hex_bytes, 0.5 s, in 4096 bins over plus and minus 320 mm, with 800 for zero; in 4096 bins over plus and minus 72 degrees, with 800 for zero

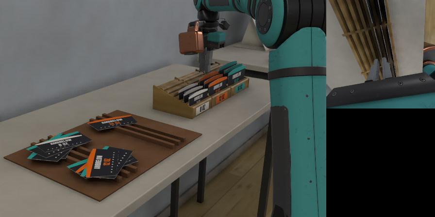R 145 321 1272, 0 100 0, 81 0 -58, 10. Camera 430, 1 34 94, 100 -2 0

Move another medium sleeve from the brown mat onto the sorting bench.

47A75B82B805804910CF6
